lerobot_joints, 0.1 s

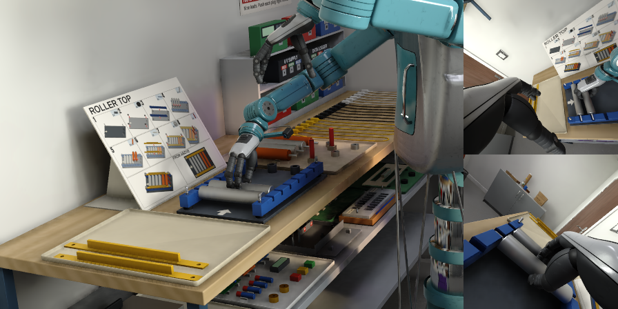R joints 55 28 -73 78 80 -27 -28, 531 -29 44, 13 26 -95, 47 83 30, 27, tips 15 26 124, 21 68 125, 4 69 125. L joints 110 33 -85 129 71 -95 93, 412 89 336, 0 0 -100, -100 0 0, 96, tips 15 12 123, 21 -106 124, 4 -106 125. Torso joints 362. Base. Camera 516 1801 623, 2 -97 -26, -100 0 -8
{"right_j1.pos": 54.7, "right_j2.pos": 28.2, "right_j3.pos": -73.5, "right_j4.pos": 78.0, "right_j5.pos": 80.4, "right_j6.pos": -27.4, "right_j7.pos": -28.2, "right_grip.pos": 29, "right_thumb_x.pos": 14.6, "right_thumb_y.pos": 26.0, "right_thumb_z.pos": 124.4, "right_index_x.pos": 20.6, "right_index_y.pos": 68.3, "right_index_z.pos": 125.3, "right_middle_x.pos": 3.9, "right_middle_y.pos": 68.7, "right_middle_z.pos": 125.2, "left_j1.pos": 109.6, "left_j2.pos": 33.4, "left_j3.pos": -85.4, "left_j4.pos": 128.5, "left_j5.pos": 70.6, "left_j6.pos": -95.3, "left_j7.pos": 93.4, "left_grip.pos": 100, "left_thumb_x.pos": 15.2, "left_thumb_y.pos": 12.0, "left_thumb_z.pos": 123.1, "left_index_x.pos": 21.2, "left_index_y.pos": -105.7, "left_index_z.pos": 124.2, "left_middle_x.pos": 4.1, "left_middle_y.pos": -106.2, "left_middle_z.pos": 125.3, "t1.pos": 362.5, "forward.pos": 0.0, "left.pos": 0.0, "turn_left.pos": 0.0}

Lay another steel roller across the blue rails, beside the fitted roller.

{"right_j1.pos": 54.6, "right_j2.pos": 28.4, "right_j3.pos": -73.4, "right_j4.pos": 78.2, "right_j5.pos": 80.2, "right_j6.pos": -27.3, "right_j7.pos": -28.2, "right_grip.pos": 15, "right_thumb_x.pos": 14.6, "right_thumb_y.pos": 29.1, "right_thumb_z.pos": 123.4, "right_index_x.pos": 20.6, "right_index_y.pos": 66.9, "right_index_z.pos": 124.8, "right_middle_x.pos": 3.9, "right_middle_y.pos": 67.9, "right_middle_z.pos": 124.7, "left_j1.pos": 109.7, "left_j2.pos": 33.4, "left_j3.pos": -85.4, "left_j4.pos": 128.5, "left_j5.pos": 70.6, "left_j6.pos": -95.3, "left_j7.pos": 93.5, "left_grip.pos": 100, "left_thumb_x.pos": 15.2, "left_thumb_y.pos": 12.0, "left_thumb_z.pos": 123.1, "left_index_x.pos": 21.2, "left_index_y.pos": -105.7, "left_index_z.pos": 124.2, "left_middle_x.pos": 4.1, "left_middle_y.pos": -106.2, "left_middle_z.pos": 125.3, "t1.pos": 362.6, "forward.pos": 0.0, "left.pos": 0.1, "turn_left.pos": 0.0}
